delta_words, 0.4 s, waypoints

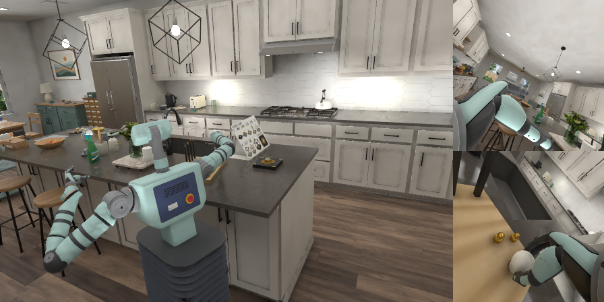R -110 721 2103, -1 100 0, 5 0 100, 38, tips 13 14 104, 20 64 105, 5 64 105. L -779 525 1386, 22 6 97, 88 42 -22, 81, tips 13 10 103, 18 -89 104, 3 -89 105. Base. Camera 786, -2 31 95, 100 6 0

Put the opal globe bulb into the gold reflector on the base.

R left 1 up 30 near 1 close 15t501514498i499491499m500494499 L right 0 tipaway 0 B501500500
